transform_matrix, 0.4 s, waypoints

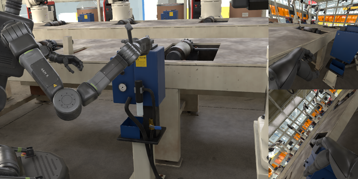R 606 -204 867, 10 99 4, 99 -10 3, 96, tips 15 -12 123, 21 106 124, 4 106 125, -13 107 122, -28 104 102. L 449 300 656, 29 -65 -70, -96 -18 -22, 44, tips 15 -18 124, 21 -77 125, 4 -76 125, -12 -77 122, -28 -79 109. Camera 10 -1441 1059, 40 87 -30, 90 -44 -5
right matrix: -0.033 0.995 0.098 0.606 -0.034 -0.100 0.994 -0.204 0.999 0.030 0.037 0.867; gripper: 0.096; thumb: 0.015 -0.012 0.123; index: 0.021 0.106 0.124; middle: 0.004 0.106 0.125; ring: -0.013 0.107 0.122; little: -0.028 0.104 0.102
left matrix: -0.016 -0.958 0.287 0.449 -0.733 -0.184 -0.655 0.300 0.680 -0.221 -0.699 0.656; gripper: 0.044; thumb: 0.015 -0.018 0.124; index: 0.021 -0.077 0.125; middle: 0.004 -0.076 0.125; ring: -0.012 -0.077 0.122; little: -0.028 -0.079 0.109

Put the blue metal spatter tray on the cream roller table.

right matrix: -0.033 0.995 0.098 0.606 -0.034 -0.099 0.994 -0.204 0.999 0.029 0.037 0.867
left matrix: -0.356 -0.912 0.204 0.483 -0.839 0.216 -0.499 0.224 0.412 -0.349 -0.842 0.572; thumb: 0.015 -0.017 0.124; middle: 0.004 -0.075 0.124; little: -0.027 -0.079 0.109
